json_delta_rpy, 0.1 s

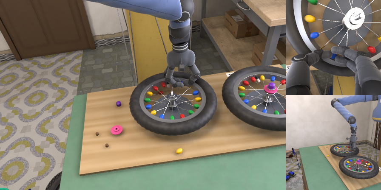R 572 -44 83, 2 2 -100, -33 -94 -3, 2, tips 0 -15 159, 15 4 158, -15 16 161. Camera 1359 -313 789, -74 9 -67, 22 97 -11

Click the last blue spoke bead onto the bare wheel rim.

{"arm": {"grip": 0.05, "thumb": {"thumb_x": 0.0, "thumb_y": -1.1, "thumb_z": 0.0}, "index": {"index_x": 0.0, "index_y": 1.0, "index_z": 0.0}, "middle": {"middle_x": 0.0, "middle_y": 1.0, "middle_z": 0.1}}}
